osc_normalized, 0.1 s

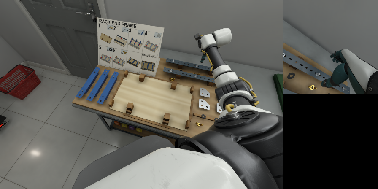R 472 -669 144, 0 0 -100, 72 -69 0, 84, tips 15 -3 124, 22 100 126, 4 92 126, -13 94 124, -29 95 107. Base. Head -26 57. Camera 55 -37 709, 48 -23 -84, -44 -90 0

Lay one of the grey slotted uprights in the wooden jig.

[0.000, 0.000, 0.000, 0.000, 0.000, 0.000, -0.38, 0.000, 0.000, 0.000, -0.001, -0.021, -0.001, 0.002, -0.032, -0.001, 0.002, -0.025, -0.005, 0.000, 0.000, 0.000, 0.000, 0.000, 0.000, 0.000, 0.000]
